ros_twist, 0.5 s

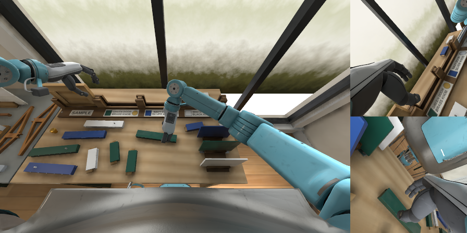R 377 43 63, 4 26 -96, -99 14 0, 48, tips 15 15 124, 24 79 125, 7 78 125. L 488 338 253, 19 -8 -98, -91 37 -21, 48, tips 15 -15 124, 24 -78 126, 6 -78 125. Base. Head 0 56. Camera 132 0 571, 56 0 -83, 0 -100 0

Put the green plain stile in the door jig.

right_twist: {linear: {x: 0.003, y: 0.002, z: -0.077}, angular: {x: -0.02, y: 0.00, z: 0.00}}
right_gripper: {position: 0.045}
right_thumb: {thumb_x: 0.000, thumb_y: 0.005, thumb_z: 0.000}
right_index: {index_x: 0.000, index_y: -0.006, index_z: 0.000}
right_middle: {middle_x: 0.000, middle_y: -0.006, middle_z: 0.000}
left_twist: {linear: {x: 0.000, y: 0.000, z: 0.000}, angular: {x: 0.00, y: 0.00, z: 0.00}}
left_gripper: {position: 0.048}
left_thumb: {thumb_x: 0.000, thumb_y: 0.000, thumb_z: 0.000}
left_index: {index_x: 0.000, index_y: 0.000, index_z: 0.000}
left_middle: {middle_x: 0.000, middle_y: 0.000, middle_z: 0.000}
cmd_vel: {linear: {x: 0.000, y: 0.000}, angular: {z: 0.000}}
head: {pan: 0.00, tilt: 0.00}
